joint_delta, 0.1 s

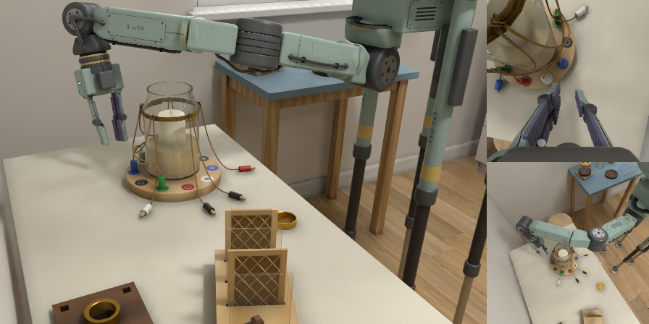R joints -20 106 96 61 83 107 36, 839 -51 86, -9 28 -95, 96 27 -1, 27. Torso joints 583. Base. Camera 965 988 522, -35 -83 -44, -93 38 2

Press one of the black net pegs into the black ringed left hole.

R490487488427475490385500 B500500500
